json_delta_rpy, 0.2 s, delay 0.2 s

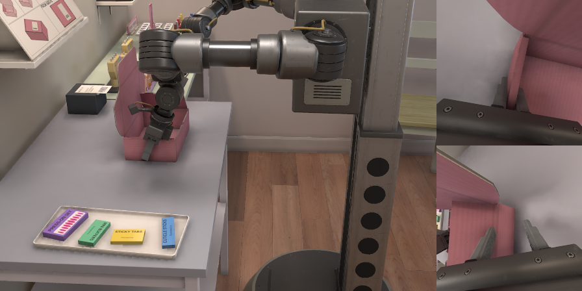R 564 -175 80, 42 51 -75, 24 -86 -45, 55. L 553 93 21, 38 1 -92, -1 -100 -1, 9. Base. Camera 149 1578 798, 11 -89 -44, -99 -12 -2

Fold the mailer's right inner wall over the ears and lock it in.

{"left": {"grip": 0.08}}
